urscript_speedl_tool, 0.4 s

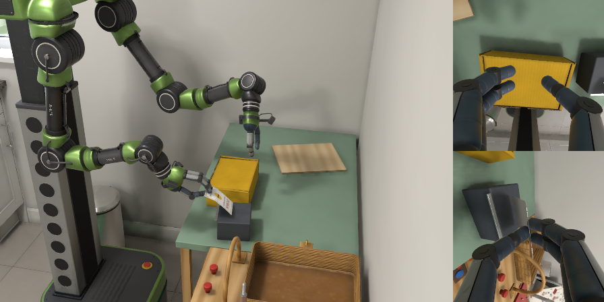R -60 949 1421, 93 36 -7, 36 -93 -3, 0, tips 0 -6 144, 12 7 146, -12 8 146. L 101 912 1640, 8 100 -2, -21 0 -98, 36, tips 0 27 146, 12 -26 146, -12 -26 146. Base. Camera 1905, 0 49 87, 100 -1 0

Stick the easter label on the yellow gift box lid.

speedl(in_tool([-0.001, 0.002, 0.000, -0.02, 0.00, 0.01]), a=5) # right
rq_move(255) # right
set_thumb([0.000, 0.000, 0.000]) # right
set_index([0.000, 0.000, 0.000]) # right
set_middle([0.000, 0.000, 0.000]) # right
speedl(in_tool([0.000, 0.000, 0.000, 0.00, 0.00, 0.00]), a=5) # left
rq_move(182) # left
set_thumb([0.000, 0.000, 0.000]) # left
set_index([0.000, 0.000, 0.000]) # left
set_middle([0.000, 0.000, 0.000]) # left
set_base([0.000, 0.000, 0.000])
